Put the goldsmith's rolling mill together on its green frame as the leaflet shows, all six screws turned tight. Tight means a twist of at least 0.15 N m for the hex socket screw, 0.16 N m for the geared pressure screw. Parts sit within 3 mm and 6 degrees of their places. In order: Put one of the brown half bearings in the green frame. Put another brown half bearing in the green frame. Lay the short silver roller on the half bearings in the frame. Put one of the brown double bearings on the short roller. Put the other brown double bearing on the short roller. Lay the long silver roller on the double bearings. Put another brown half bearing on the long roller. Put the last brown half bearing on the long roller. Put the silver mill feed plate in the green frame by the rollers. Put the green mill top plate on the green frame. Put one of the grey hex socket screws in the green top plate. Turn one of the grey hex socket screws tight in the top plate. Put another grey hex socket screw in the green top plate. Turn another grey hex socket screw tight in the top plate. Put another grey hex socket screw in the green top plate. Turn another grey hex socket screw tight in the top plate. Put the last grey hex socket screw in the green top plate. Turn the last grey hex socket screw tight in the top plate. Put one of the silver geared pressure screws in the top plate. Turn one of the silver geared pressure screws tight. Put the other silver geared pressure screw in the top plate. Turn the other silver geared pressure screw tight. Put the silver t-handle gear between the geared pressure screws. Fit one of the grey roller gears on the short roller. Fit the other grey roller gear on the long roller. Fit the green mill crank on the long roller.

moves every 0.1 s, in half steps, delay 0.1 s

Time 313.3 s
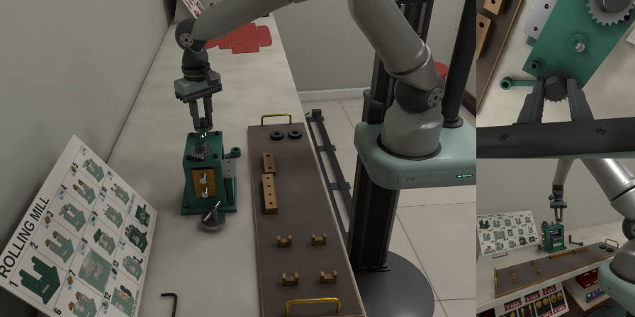C534 R469628483499600500419499442027e552538464

R500502500501592499500
R500502500500608497500
R500502500499610499500e495516466
R500502500500610500500
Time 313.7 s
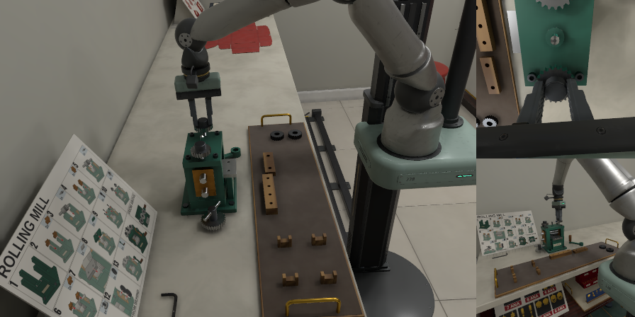C534 R469628483500600499400500503027e552539461

R500502500501610499500
R500502500501610499500
R500502500501610499500e491522465
R500502500499610499500
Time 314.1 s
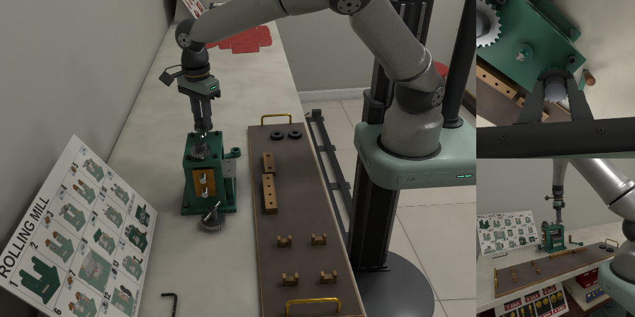C534 R469628483500600500435500576027e551543454

R500502500500610500500
R500500500500610500500e491528465
R500500500499610499500
R500500500499608499500
